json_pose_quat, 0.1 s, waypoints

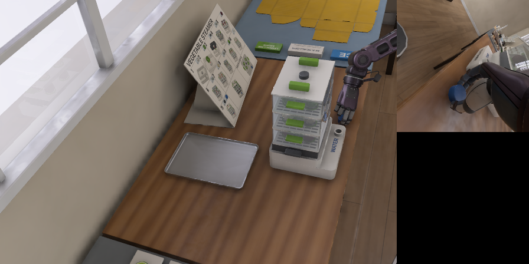R 491 -228 16, 24 0 -97, -1 100 0, 31, tips 13 16 105, 20 60 106, 6 60 106, -8 34 55, -18 33 50. Base. Camera 546 963 1057, 28 -68 -67, -96 -27 -13
{"arm": {"position": [0.491, -0.228, 0.016], "rotation": [0.121, -0.002, 0.993, 0.001], "gripper": 0.031, "thumb": [0.013, 0.016, 0.105], "index": [0.020, 0.060, 0.106], "middle": [0.006, 0.060, 0.106], "ring": [-0.008, 0.034, 0.055], "little": [-0.018, 0.033, 0.050]}, "base": [0.000, 0.000, 0.000]}

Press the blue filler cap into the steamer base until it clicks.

{"arm": {"position": [0.491, -0.228, 0.017], "rotation": [0.120, -0.001, 0.993, -0.001], "gripper": 0.014, "thumb": [0.015, 0.045, 0.095], "index": [0.018, 0.047, 0.102], "middle": [0.005, 0.047, 0.100], "ring": [-0.008, 0.034, 0.052], "little": [-0.018, 0.033, 0.049]}}
